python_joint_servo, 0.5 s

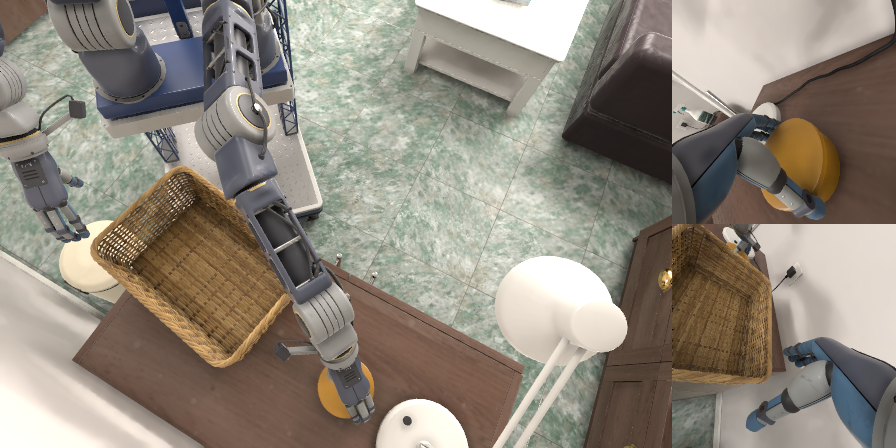R joints 10 3 -9 139 77 12 -92, 575 -214 208, 0 0 -100, 100 0 0, 81, tips 13 -10 103, 18 89 104, 3 90 105, -11 90 102. L joints -13 80 -44 41 53 31 -8, 979 144 40, 5 -1 -100, -98 -20 -5, 81, tips 13 18 99, 17 -95 101, 4 -95 102, -10 -92 101. Torso joints 526. Camera 966 108 828, -36 14 -92, 29 96 3
right.servo_j([0.169, 0.052, -0.165, 2.422, 1.339, 0.211, -1.600])
right.gripper.move(0.081)
right.move_thumb(0.013, -0.010, 0.103)
right.move_index(0.018, 0.089, 0.104)
right.move_middle(0.003, 0.090, 0.105)
right.move_ring(-0.011, 0.090, 0.102)
left.servo_j([-0.227, 1.390, -0.763, 0.714, 0.920, 0.547, -0.137])
left.gripper.move(0.081)
left.move_thumb(0.013, 0.018, 0.099)
left.move_index(0.017, -0.095, 0.101)
left.move_middle(0.004, -0.095, 0.102)
left.move_ring(-0.010, -0.092, 0.101)
torso.move(0.526)

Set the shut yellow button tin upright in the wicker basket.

right.servo_j([0.169, 0.050, -0.166, 2.423, 1.336, 0.211, -1.598])
left.servo_j([-0.249, 1.320, -0.839, 0.725, 0.947, 0.641, -0.137])
left.move_thumb(0.012, 0.014, 0.101)
left.move_index(0.017, -0.084, 0.105)
left.move_middle(0.004, -0.092, 0.103)
left.move_ring(-0.010, -0.090, 0.102)
